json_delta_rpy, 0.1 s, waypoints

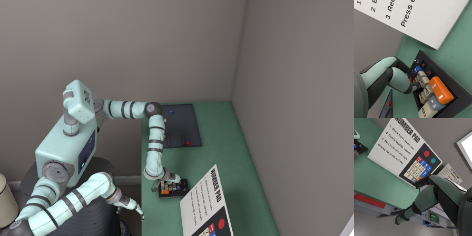R 419 -283 223, 0 0 -100, 100 0 0, 81, tips 13 -10 103, 18 89 104, 3 90 105. L 529 51 34, -4 33 -94, -96 -28 -6, 5, tips 9 -25 104, 13 -48 106, 6 -37 53. Camera 723 -985 1331, -14 76 -63, 98 21 3

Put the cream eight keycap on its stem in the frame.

{"right": {"position": {"x": 1.0, "y": 1.1, "z": 0.5}, "rotation": {"roll": -0.1, "pitch": 0.0, "yaw": 0.0}, "thumb": {"thumb_x": 0.0, "thumb_y": 0.1, "thumb_z": 0.0}}, "left": {"position": {"x": -1.0, "y": 4.9, "z": 15.0}, "rotation": {"roll": 0.1, "pitch": 0.0, "yaw": -0.3}, "grip": 0.12, "thumb": {"thumb_x": 0.0, "thumb_y": 3.2, "thumb_z": 0.2}, "index": {"index_x": 0.0, "index_y": -3.9, "index_z": 0.1}, "middle": {"middle_x": -0.1, "middle_y": 0.0, "middle_z": -0.1}}}
